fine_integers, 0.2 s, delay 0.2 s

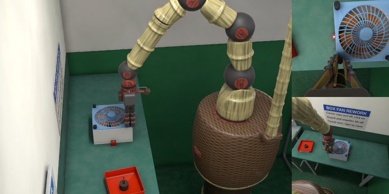R 454 -198 114, 0 0 -100, -28 -96 0, 15. Base. Camera 962 1227 1344, -31 -75 -59, -92 38 0
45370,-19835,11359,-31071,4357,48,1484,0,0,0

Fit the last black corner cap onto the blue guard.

45116,-19703,10084,-31070,4355,78,783,-3,5,0
